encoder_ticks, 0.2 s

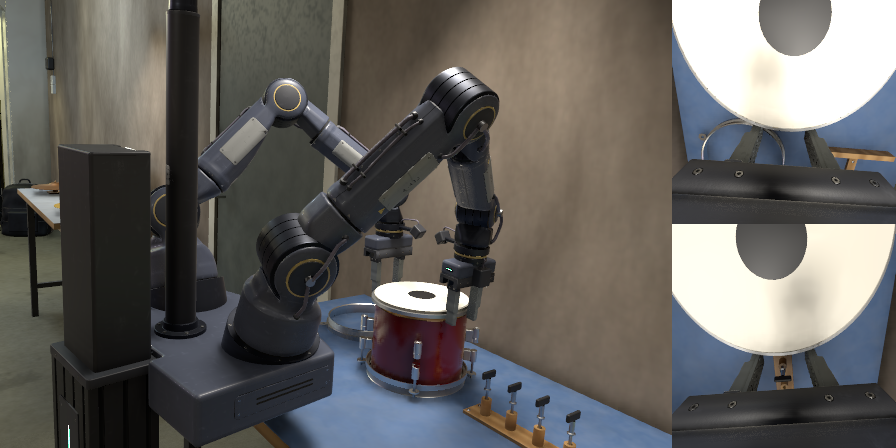R joints 19 33 19 102 -37 51 -62, 466 -250 177, 1 5 -100, 99 -12 0, 52. L joints -29 53 -3 84 -17 54 -59, 492 -20 176, -1 -3 -100, -99 12 1, 53. Torso joints 594. Base. Camera -509 -883 575, 68 71 -19, 73 -68 6
2270,2423,2267,3207,1632,2632,1342,52,1722,2648,2017,3000,1853,2659,1382,53,594,0,0,2048

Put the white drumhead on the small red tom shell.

2269,2433,2268,3207,1634,2621,1342,52,1720,2654,2020,2998,1855,2649,1384,52,594,0,0,2048
